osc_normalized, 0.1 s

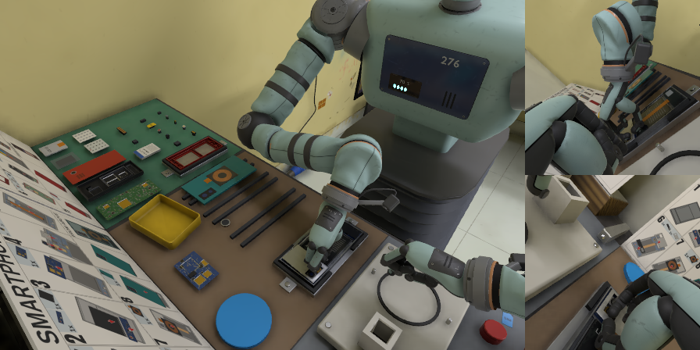R 463 21 15, 11 1 -99, 99 8 11, 0, tips 15 32 90, 16 48 91, 5 37 58. L 437 135 80, 2 -44 -90, -15 89 -44, 0, tips 18 -37 67, 15 -38 104, 5 -37 62. Base. Camera 804 197 537, -56 -52 -64, -69 73 1

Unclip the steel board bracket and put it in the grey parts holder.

[0.001, 0.000, 0.018, 0.000, 0.000, 0.000, 1.00, 0.000, 0.000, 0.000, 0.000, 0.000, 0.000, 0.000, 0.000, 0.000, 0.000, 0.000, 0.000, 0.000, 0.000, 0.000, 1.00, 0.000, 0.000, 0.000, 0.000, 0.000, 0.000, 0.000, 0.000, 0.000, 0.000, 0.000, 0.000]
